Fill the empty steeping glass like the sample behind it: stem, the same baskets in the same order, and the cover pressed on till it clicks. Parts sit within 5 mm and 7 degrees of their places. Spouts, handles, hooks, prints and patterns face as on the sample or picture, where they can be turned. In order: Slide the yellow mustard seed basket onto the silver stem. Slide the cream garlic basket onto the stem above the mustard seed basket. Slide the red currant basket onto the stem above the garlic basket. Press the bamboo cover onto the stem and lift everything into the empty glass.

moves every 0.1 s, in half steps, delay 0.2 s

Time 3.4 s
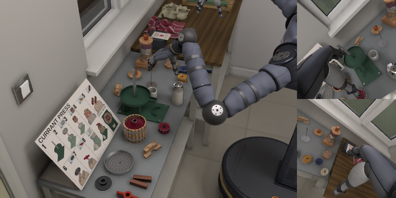C541 R572694632500600500411500546096t515488623i521606624m504606625r487607622l472604602e646670679 L512717545500600500589500454096t515512623i521394624m504394625r487393622l472396602e555712470

hold
B500500504
B501500514
B503500529
R497500497 L498500496 B504500543
R496500496 B505500555
R498500496 B506500563
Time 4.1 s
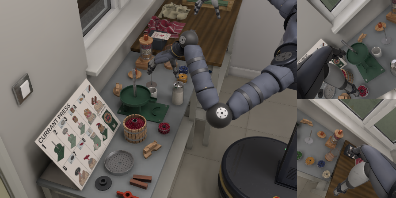C541 R565694625500600500408500539096t515488623i521606624m504606625r487607622l472604602e634670677 L512717534500600500592500461096t515512623i521394624m504394625r488393622l472396602e561712462

L503500497 B507500569
L501500499 B507500572
B507500573
B507500571
B506500566
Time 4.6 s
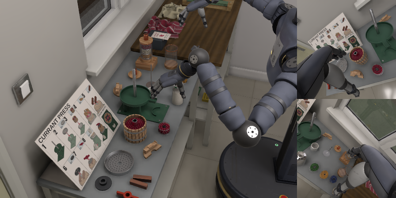C541 R545694597500600500401500514096t515488623i521606624m504606625r487607622l472604602e598670666 L517717494500600500599500487096t515512623i521394624m504394625r487393622l472396602e584712438

B505500558
B504500547
B504500534
L500500503 B502500520
R500500503 L499500504
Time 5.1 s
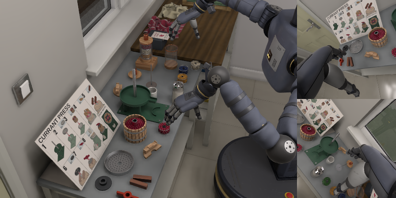C541 R535694572500600500400500493096t515488623i521606624m504606625r487607622l472604602e573670650 L528717466500600500600500507096t515512623i521394624m504394625r487393622l472396602e605712424

R502500504
L500498503
hold
hold
L500500500
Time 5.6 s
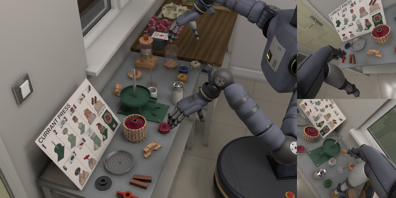C541 R535694571500600500400500492096t515488623i521606624m504606625r487607622l472604602e572670649 L529717465500600500600500508096t515512623i521394624m504394625r488393622l472396602e606712424

hold
hold
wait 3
Rr500497501
Ri501500500m501500500r500476499l501488505
Ri502500500m502500500r501442481l504457504
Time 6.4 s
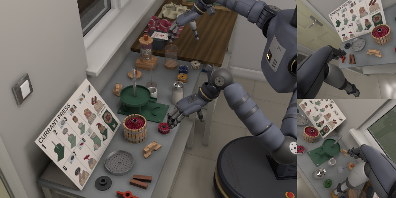C541 R535694571500600500400500492096t515488623i521606624m504606625r487607622l472604602e572670649 L529717465500600500600500508096t515512623i521394624m504394625r487393622l472396602e606712424

Rr502440455l507437481
Ri502500500r503461449l506449456
Rl503477456
hold
Rl500500494
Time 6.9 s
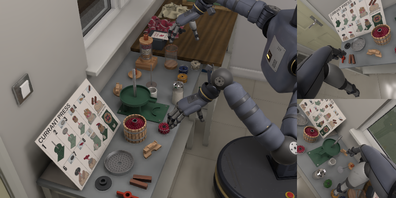C541 R535694571500600500400500492096t515488623i523605624m506606625r490540576l479538576e572670649 L529717465500600500600500508096t515512623i521394624m504394625r488393622l472396602e606712424

R500504503t500505501i500491501m500494500r500500496l500501497
R502516510500500503500t500512501i500485501m500488500
R505534521499500504500m500488500
R507556534496496504500t500506500i500496500m500490500
R507574545492494503500t500505500i500499500
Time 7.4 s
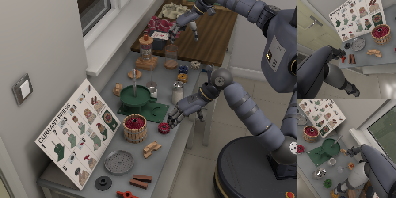C541 R535696572499600500400499492085t515496624i524594626m506598625r490540566l478539560e574672652 L529717465500600500600500508096t515512623i521394624m504394625r487393622l472396602e606712424

R507584551489492503500t500505501i500497500m500499500l501500499
R509588552489490503500t500502500i500499500m500499500
R507590551487490502500t500505500i500499500m500497500
R506590549486490498500t500499500i500501500m501499500e584536563
R506588552486488495500t499500500
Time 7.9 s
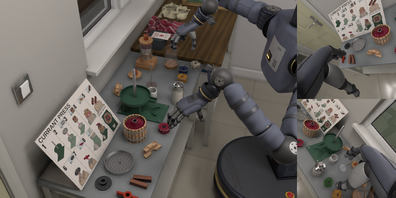C541 R537718584496600491401495486073t515503625i524590625m506591625r490540566l479539559e590688670 L529717465500600500600500508096t515512623i521394624m504394625r487393622l472396602e606712424

R506588552486488495500t500499500m500501500
R504588554486488495500
R504586554484488493500
R506586555483488492500
R504586554484488491500
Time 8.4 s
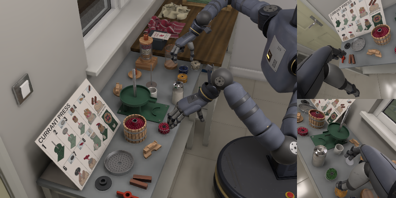C541 R539743598503597478403497475072t515503625i524590625m506590625r490540566l479539559e611693681 L529717465500600500600500508096t515512623i521394624m504394625r487393622l472396602e606712424

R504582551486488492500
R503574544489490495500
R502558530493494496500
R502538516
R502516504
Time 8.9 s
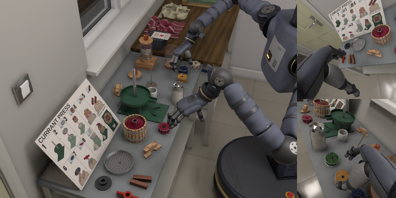C541 R540764611512593466406500466072t515504624i524590625m506590625r490540566l479539559e617695683 L529717465500600500600500508096t515512623i521394624m504394625r487393622l472396602e606712424

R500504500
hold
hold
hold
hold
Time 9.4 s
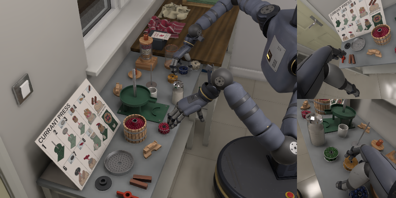C541 R540768612513593465406500465072t515504624i524590625m506590625r490540566l479539559e616695683 L529717465500600500600500508096t515512623i521394624m504394625r487393622l472396602e606712424

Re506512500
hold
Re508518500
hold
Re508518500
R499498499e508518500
